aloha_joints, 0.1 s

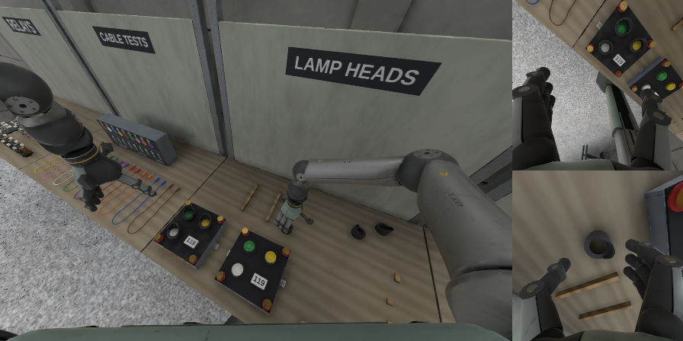R joints 81 28 -113 91 -63 -8 20, 502 -155 85, -1 0 -100, -68 73 1, 82, tips 0 -50 145, 23 47 147, 0 49 147, -23 48 147. L joints 149 63 -142 121 -81 22 -122, 425 380 390, -1 0 -100, 17 -98 0, 126, tips 0 76 145, 23 -74 147, 0 -74 147, -23 -74 147. Torso joints 924. Base. Camera 136 -1 801, 69 -1 -73, -1 -100 0
[2.604, 1.100, -2.482, 2.107, -1.415, 0.381, -2.132, 1.00, 0.000, 0.076, 0.145, 0.023, -0.074, 0.147, 0.000, -0.074, 0.147, -0.023, -0.074, 0.147, 1.415, 0.497, -1.970, 1.593, -1.101, -0.141, 0.343, 0.65, 0.000, -0.050, 0.145, 0.023, 0.047, 0.147, 0.000, 0.049, 0.147, -0.023, 0.048, 0.147, 0.924, 0.000, 0.000, 0.000]

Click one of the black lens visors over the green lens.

[2.605, 1.100, -2.482, 2.108, -1.416, 0.381, -2.131, 1.00, 0.000, 0.076, 0.145, 0.023, -0.074, 0.147, 0.000, -0.074, 0.147, -0.023, -0.074, 0.147, 1.409, 0.494, -1.973, 1.590, -1.095, -0.148, 0.340, 0.64, 0.000, -0.050, 0.145, 0.023, 0.048, 0.147, 0.000, 0.049, 0.147, -0.023, 0.048, 0.147, 0.924, 0.000, 0.000, 0.000]
